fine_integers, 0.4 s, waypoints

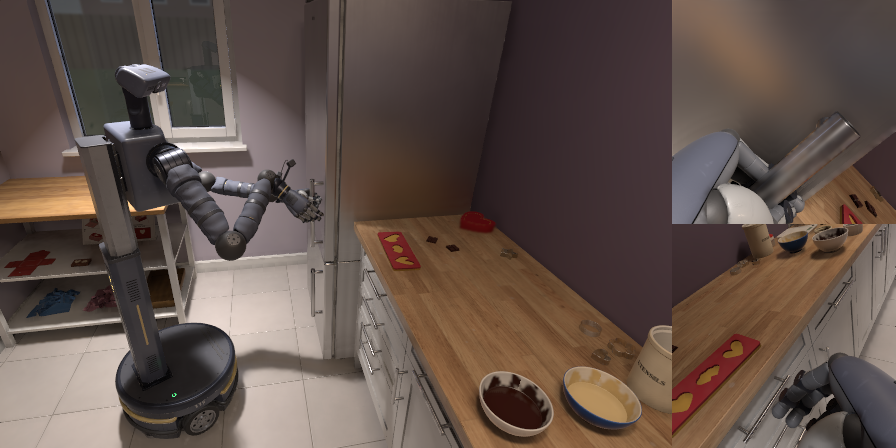R 499 -448 145, 76 -11 -64, -21 -97 -9, 64, tips 16 -12 123, 21 68 125, 4 68 125, -12 50 119, -25 51 105. L 657 -247 82, 23 -96 -14, -97 -23 0, 0, tips 15 -49 121, 22 -50 125, 5 -44 122, -11 -41 118, -27 -52 109. Base. Camera -293 -1495 764, 58 68 -45, 77 -64 2
49855,-44840,14466,28154,-3566,13238,6443,1554,-1166,12307,2072,6771,12548,371,6784,12546,-1173,5005,11853,-2485,5051,10544,65674,-24702,8174,14923,-11802,13050,0,1495,-4851,12074,2223,-4954,12544,487,-4438,12225,-1090,-4103,11850,-2716,-5166,10863,0,0,0

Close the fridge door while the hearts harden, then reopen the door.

49709,-44722,14600,28132,-3555,13260,6442,1559,-1128,12353,2068,6754,12543,386,6744,12503,-1172,5052,11856,-2405,5033,10589,65444,-24345,8216,15002,-11712,13056,0,2495,-8752,9071,1721,-1948,10788,496,-3496,11694,-1088,-4098,11851,-2530,-4813,10753,-9,9,-6
